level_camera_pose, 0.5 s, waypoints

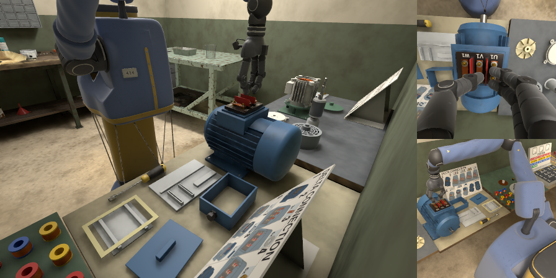R 158 225 766, 0 100 0, 69 0 73, 9, tips 0 -17 176, 15 15 178, -15 15 178. Camera 534, 1 51 86, 100 -2 0
R539556442500600500569500573009t500500500i500500500m500500500

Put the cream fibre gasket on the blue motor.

R538553440500600500569500573047t500478500i500523500m500522500
